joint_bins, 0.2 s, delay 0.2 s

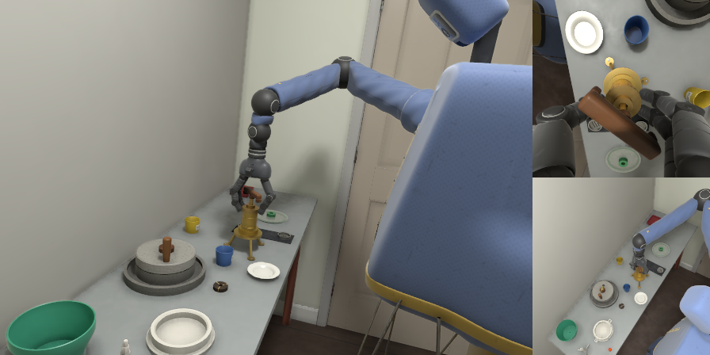R joints 110 36 -115 121 -71 7 161, 644 -152 161, 0 0 -100, 98 20 0, 53, tips 0 -37 176, 15 38 178, -15 38 178. Torso joints 685. Base. Camera 27 869 579, 47 -84 -25, -85 -51 11

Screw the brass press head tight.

131 127 123 128 132 130 59 105 128 128 128 128 128 128 128 128 128 128 128 128 128
